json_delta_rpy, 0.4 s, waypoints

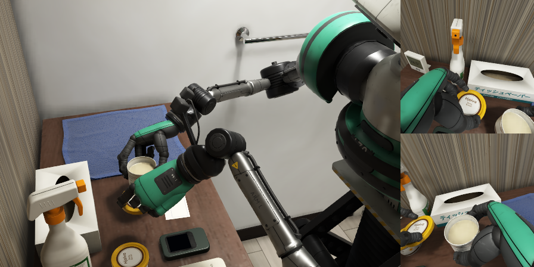R 510 -211 90, 32 66 -67, 92 -40 5, 55, tips 15 9 124, 23 79 125, 6 79 125, -10 42 57, -22 41 51. L 532 -109 125, 26 -59 -77, -89 -46 5, 34, tips 16 -13 125, 15 -79 125, 7 -45 63, -10 -42 56, -22 -42 51. Camera 585 477 658, -24 -79 -56, -96 28 1

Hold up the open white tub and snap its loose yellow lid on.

{"right": {"position": {"x": -32.4, "y": 85.9, "z": 26.8}, "rotation": {"roll": -2.5, "pitch": 1.5, "yaw": 14.3}, "grip": 0.42, "thumb": {"thumb_x": 2.0, "thumb_y": 24.0, "thumb_z": -3.0}, "index": {"index_x": -1.0, "index_y": -11.3, "index_z": -1.0}, "middle": {"middle_x": -0.3, "middle_y": -12.2, "middle_z": -2.7}, "ring": {"ring_x": -1.0, "ring_y": 0.9, "ring_z": -0.9}, "little": {"little_x": 0.0, "little_y": 0.9, "little_z": -0.9}}, "left": {"position": {"x": -39.0, "y": 62.6, "z": 60.0}, "rotation": {"roll": -7.0, "pitch": -2.2, "yaw": -15.2}, "grip": 0.20, "thumb": {"thumb_x": 0.8, "thumb_y": -21.2, "thumb_z": -3.2}, "index": {"index_x": 1.7, "index_y": 20.7, "index_z": -4.0}, "middle": {"middle_x": -0.1, "middle_y": 0.7, "middle_z": -0.4}, "ring": {"ring_x": -0.1, "ring_y": -0.2, "ring_z": -0.1}, "little": {"little_x": 0.3, "little_y": 0.0, "little_z": -0.1}}}
